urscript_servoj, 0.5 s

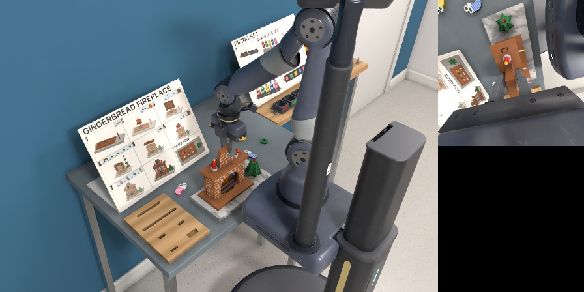R joints -18 9 123 0 48 -72, 305 78 179, 0 0 -100, -100 0 0, 26. Torso joints 593. Base. Camera -425 840 1060, 55 -54 -63, -70 -71 0
servoj([-0.3086, 0.1647, 2.1490, -0.0028, 0.8308, -1.2576])
rq_move(194)
set_torso([0.593])
set_base([0.000, 0.000, 0.0000])

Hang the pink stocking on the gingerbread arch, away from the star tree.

servoj([-0.3107, 0.0825, 2.1029, -0.0025, 0.9590, -1.2558])
